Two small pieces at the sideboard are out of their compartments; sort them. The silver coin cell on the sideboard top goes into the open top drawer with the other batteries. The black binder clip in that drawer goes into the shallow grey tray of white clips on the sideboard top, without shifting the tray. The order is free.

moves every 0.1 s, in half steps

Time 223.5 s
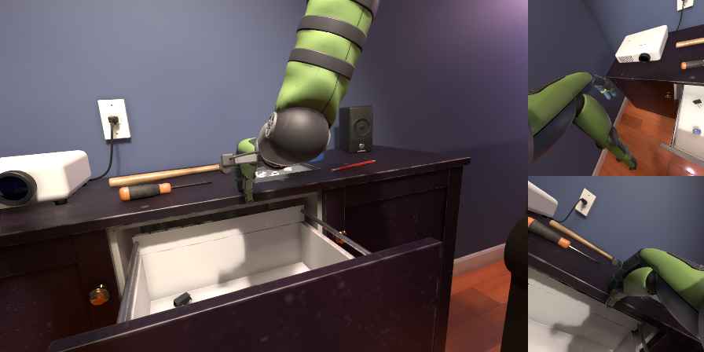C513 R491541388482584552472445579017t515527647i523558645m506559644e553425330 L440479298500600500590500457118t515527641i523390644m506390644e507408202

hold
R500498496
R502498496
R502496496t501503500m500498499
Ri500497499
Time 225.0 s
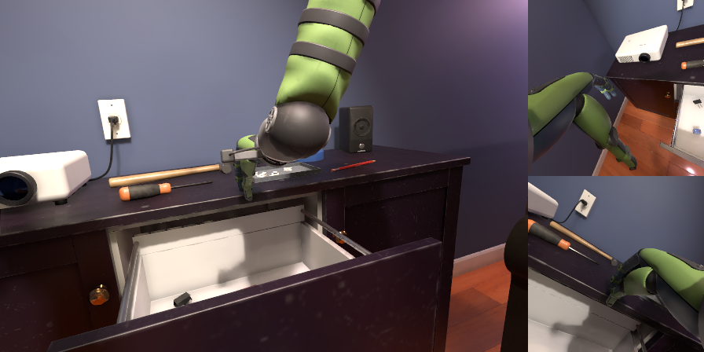C513 R491540387482584551472446579006t515532647i523552643m506554643e554424329 L439479298500600500590500457118t515527641i523390644m506390644e507408202

R502494496t500505499i500498499
R502494496i500497499
R502494496t500506499i499496499m500497499
R502494496t501507500i499495499m500496499
Rt501508500i499494499m500495499
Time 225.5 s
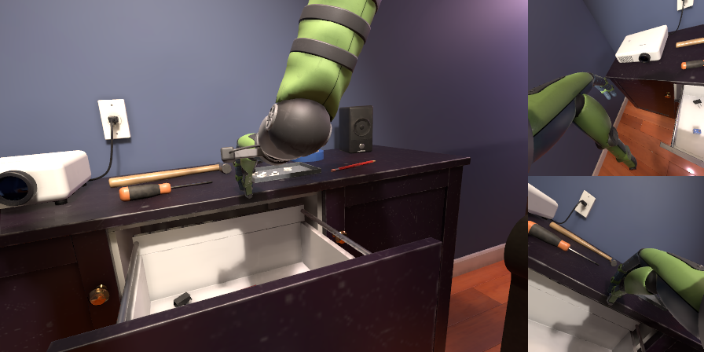C513 R491539387482584551472446579003t514534646i523551643m506553643e554423329 L439479298500600500590500457118t515527641i523390644m506390644e507408202

R502496496t501509499i499494498m500495499
Rt501509499i499493498m500494499
R502498496t501511499i499492497m499494498
Rt501513499i498491497m499493498
Rt501514498i498490496m499493497
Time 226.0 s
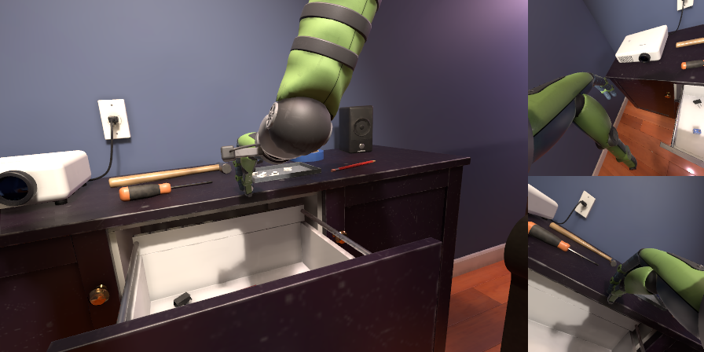C513 R491539386482584551472446579000t515536646i523549644m506551644e555423329 L439479298500600500590500457118t515527641i523390644m506390644e507408202

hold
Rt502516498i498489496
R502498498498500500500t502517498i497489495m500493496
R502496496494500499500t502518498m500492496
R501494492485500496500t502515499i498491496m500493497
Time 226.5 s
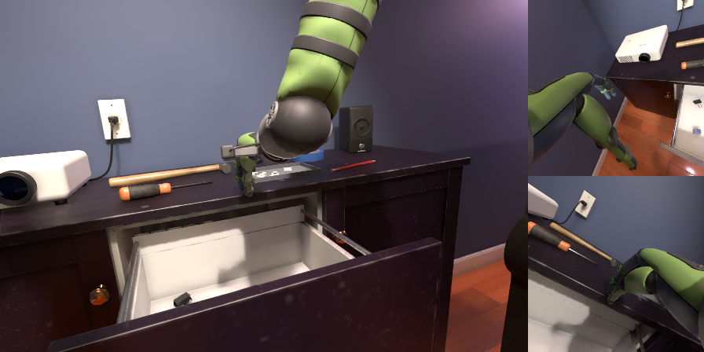C513 R491539386482585550472447580000t514536646i523549644m506550644e555422329 L439479298500600500590500457118t515527641i523390644m506390644e507408202

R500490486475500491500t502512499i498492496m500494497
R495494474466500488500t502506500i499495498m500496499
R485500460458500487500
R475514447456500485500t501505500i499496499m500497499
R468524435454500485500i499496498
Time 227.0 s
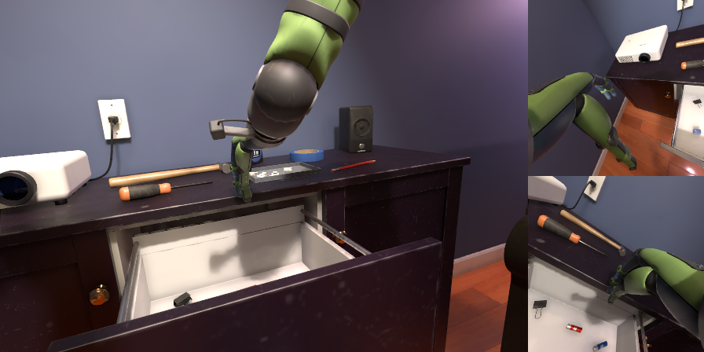C513 R490540379490595529469470590000t515535646i523549644m506550644e559418326 L440479298500600500590500457118t515527641i523390644m506390644e507408202

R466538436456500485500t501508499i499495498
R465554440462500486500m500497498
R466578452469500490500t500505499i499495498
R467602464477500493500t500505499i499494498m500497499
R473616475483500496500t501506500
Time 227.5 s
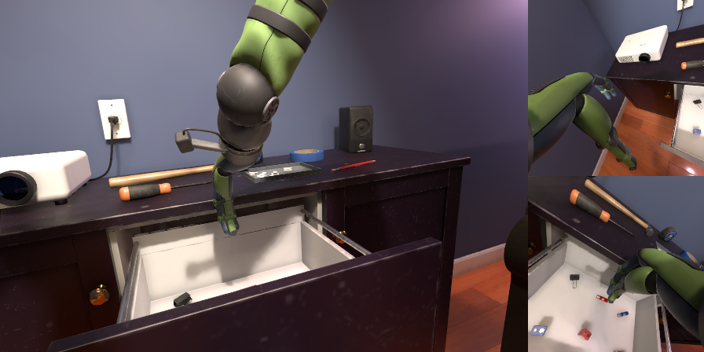C513 R483554367499600502467498594000t514537645i523546643m506548643e551423326 L439479298500600500590500457118t515527641i523390644m506390644e507408202

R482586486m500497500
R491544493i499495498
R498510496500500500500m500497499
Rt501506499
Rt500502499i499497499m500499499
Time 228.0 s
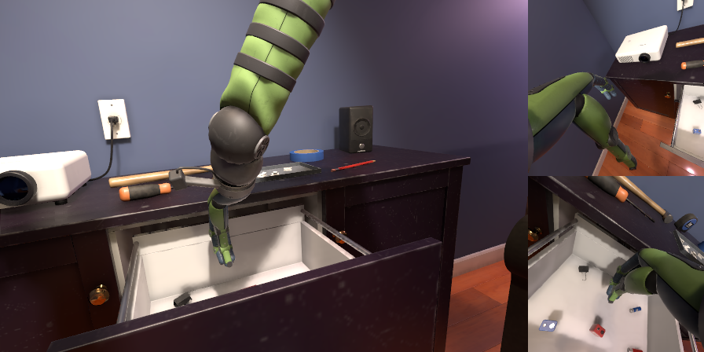C513 R481565365500600498467502594000t515537646i524546644m506546643e544431329 L440479298500600500590500457118t515527641i523390644m506390644e507408202

hold
Rt500503500i499499500m500499500
Rt500493502i501510503m499496498
Rt499471503i500531505m499484476
Rt497447498i495552502m500483453
Rt497445494i494551498m500492446
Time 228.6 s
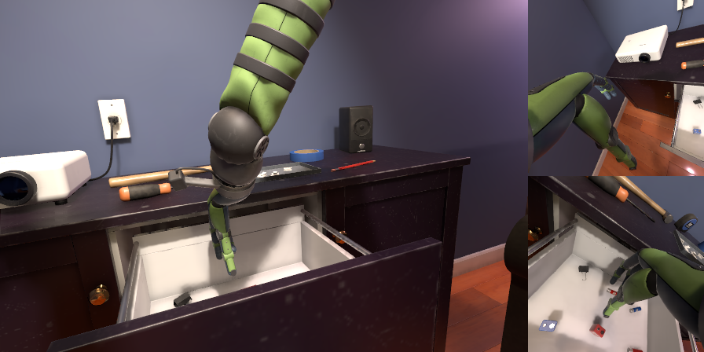C513 R481565365500600498467502594027t514511649i523575649m505531619e544431329 L439479298500600500590500457118t515527641i523390644m506390644e507408202

Rt500464493i493532496m501502468
Rt503487497i495516496m501502487
Rt503493498m501501494
Rm501501494
R500498498t500503500i499497499m500502496
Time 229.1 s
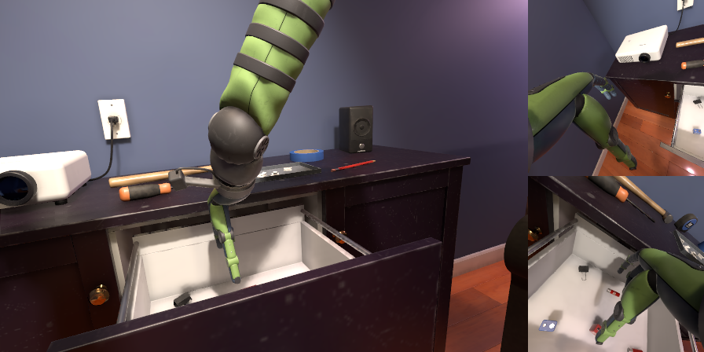C513 R481565365500600498467502594083t515474641i515610644m507533581e544431329 L439479298500600500590500457118t515527641i523390644m506390644e507408202

R498500498500504502500t500511501i500491500
R496502498501510506500t500512504i500488500
R492504501503518512500t500513501i500487500
R490508503504526516500t500512501i500488500
R486510504504532520500t500511500i500488500
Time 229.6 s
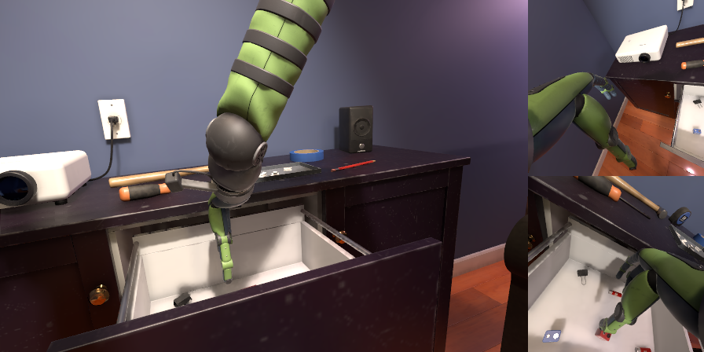C513 R479566365494600500478499598054t515493644i515592644m506534581e543432330 L439479298500600500590500457118t515527641i523390644m506390644e507408202

R485512506505538522500t500504499i500488500
R482514504507540521500t500502500i500488500
R482514504507540521500t500503498i500488500
R482514502507538523500t500506499i500488500
R482514504505538524500t500506500i500495500
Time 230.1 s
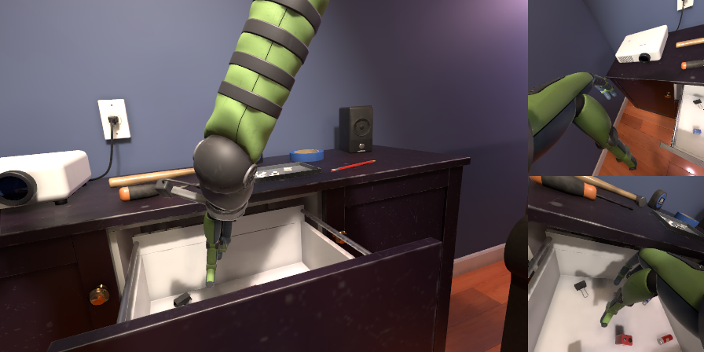C513 R474569367480598507504494600042t515497645i515575644m506534581e538437331 L439479298500600500590500457118t515527641i523390644m506390644e507408202

R480514502505540524500t500510501i500495500
R480516502505538522500t500511501i500497500e475536507
R482514500504534520500t499503501i500499500e494548531
R486514500506530515500t499502500i500495499m500499498e525570572
R488514499504526516500t499503500i500499500m500499500e553600604
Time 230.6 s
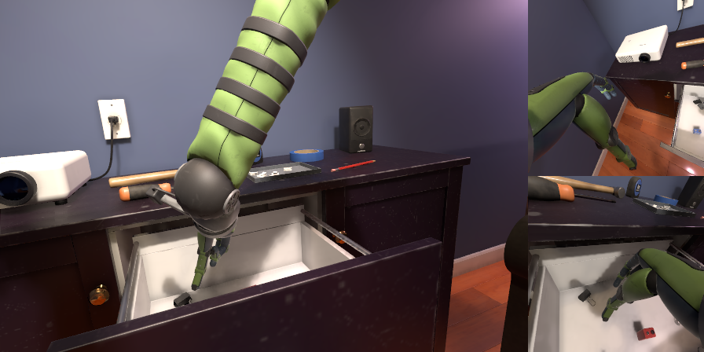C513 R469573368468593518533493594031t515505646i515569643m506534580e536446335 L439479298500600500590500457118t515527641i523390644m506390644e507408202

R486512502504528516500e571630620
R484508504504528520500t499505501e576650614
R482508504504532520500t499501500i500499500e572674598
R481510506505534522500t499503500i500497499m500499498e561698575
R483514506505536522500i500501500m500499501e546692549
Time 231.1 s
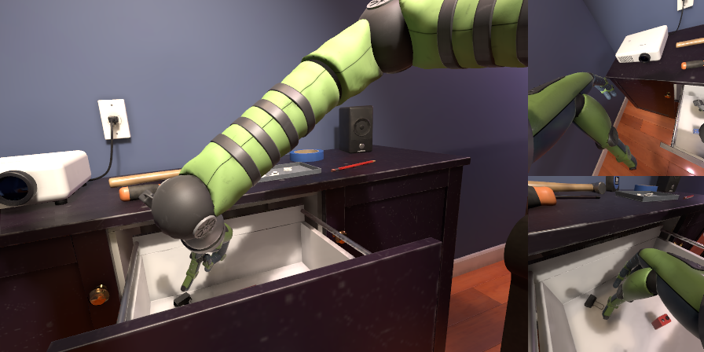C513 R466575369462589527551496586028t516508646i515568643m506535580e550477357 L439479298500600500590500457118t515527641i523390644m506390644e507408202

R483516508504532520500i500499500m500499500e529666523
R485520506506524515500t499503501i500499500m501499498e510626503
R484520504503514510500t499502500i500501500m500499501e502582496
R488520501e493546493
R492516501m500499501e493522495
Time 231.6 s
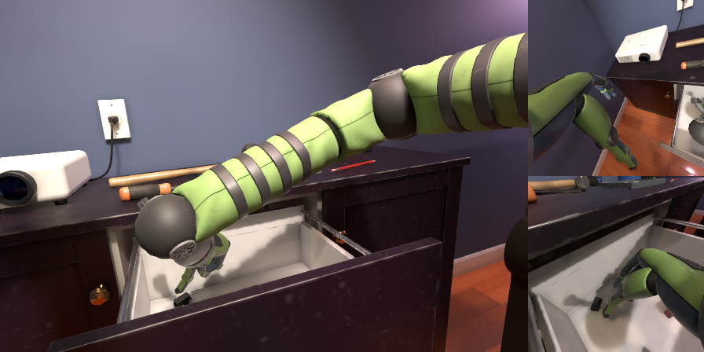C513 R462580372459584535565500576026t516510646i515569643m506535580e553502360 L440479298500600500590500457118t515527641i523390644m506390644e507408202

R494508499502500502500e496510497
hold
hold
hold
hold
R496502502
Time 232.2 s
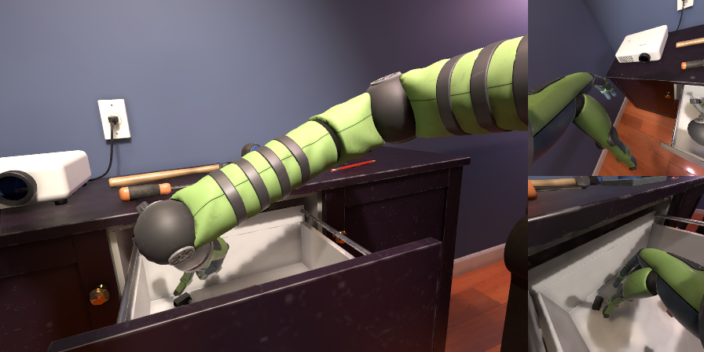C513 R462580372459584536565500576026t516510646i515569643m506535580e553504359 L439479298500600500590500457118t515527641i523390644m506390644e507408202

R489510507
R476524517
R467536524
R463544529
R465546528
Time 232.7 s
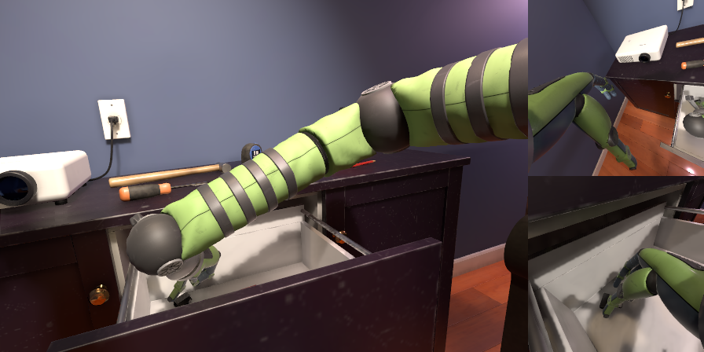C513 R456587376459584536565500576026t516510646i515569643m506535580e549507357 L439479298500600500590500457118t515527641i523390644m506390644e507408202

R471540524
R476536517
R485526512e484528486
R491518507
hold
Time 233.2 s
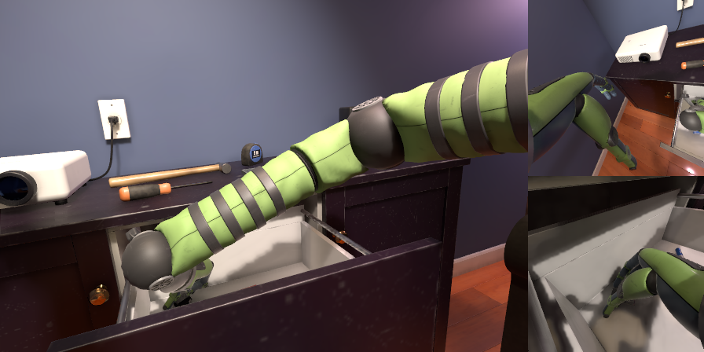C513 R452594380459584536565500576026t516510646i515569643m506535580e544512353 L439479298500600500590500457118t515527641i523390644m506390644e507408202

hold
R500498498
Rt499503500i500498500
Rt499505500i500496500
Rt499505500
Rt499505500i500496500
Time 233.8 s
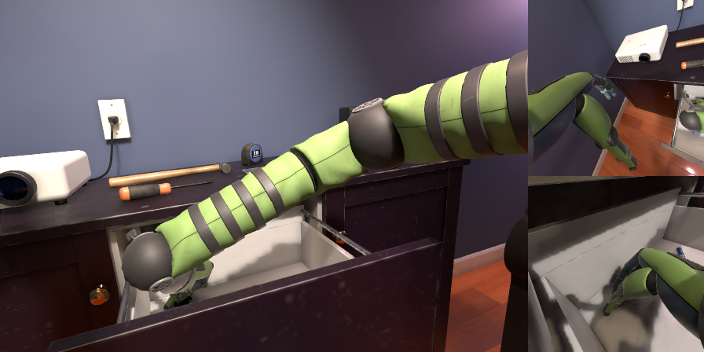C513 R451594380459584536565500576022t516513646i515566643m506535580e544513353 L439479298500600500590500457118t515527641i523390644m506390644e507408202

Rt499505500i500496500
Rt499505500i500496500
Rt499503500i501498499
Rt499508501i501493498m500498498
Rt499514501i501487496m500500496
Rt499516501i501486496
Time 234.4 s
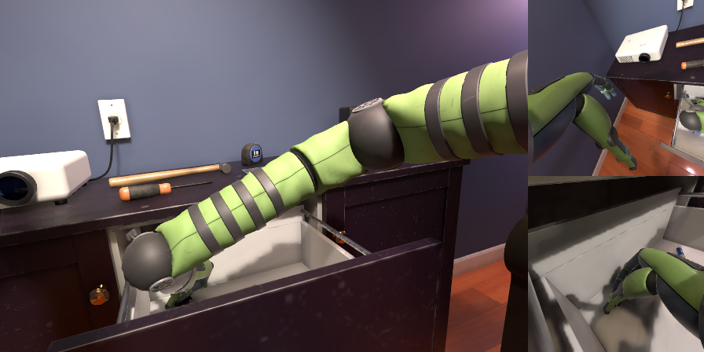C513 R451594380459584536565500576017t516517647i515563643m506535579e544513353 L439479298500600500590500457118t515527641i523390644m506390644e507408202

Rt499516500i501485495m501500496
Rm501500496
hold
Rm500500496
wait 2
R501490494t500515501m500500496
R505480489
R508464479
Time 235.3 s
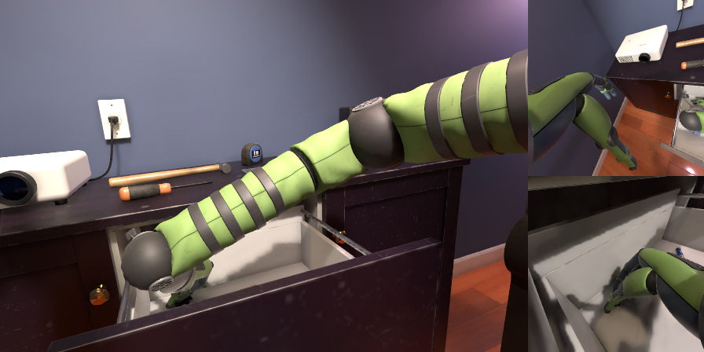C513 R451593379459584536565500576016t516518647i515563643m506536573e544512353 L439479298500600500590500457118t515527641i523390644m506390644e507408202

R511448471m501500496
R513432460
R518422447e514458514
R522412435500498500500m500500496e514454514
R529406424500496498500e516454514
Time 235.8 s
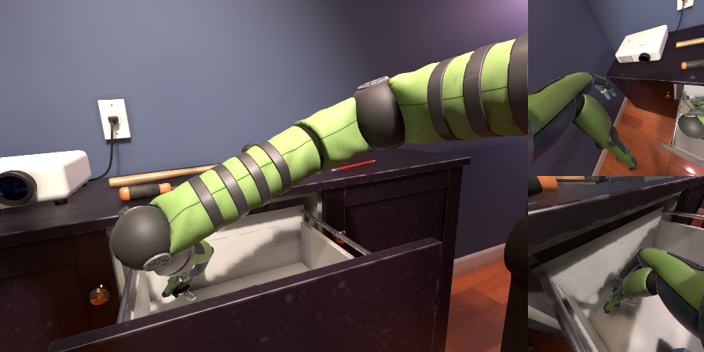C513 R454582372458584536565500576016t516518647i515563643m507536571e547504356 L439479298500600500590500457118t515527641i523390644m506390644e507408202

R535400425500494498500e518456514
R542396434500494498500e530460518
R551394458500494500500m501500497e543454523 Le498500502
R562390482500494500500e558442527 Le498502502
R571388505e574430531
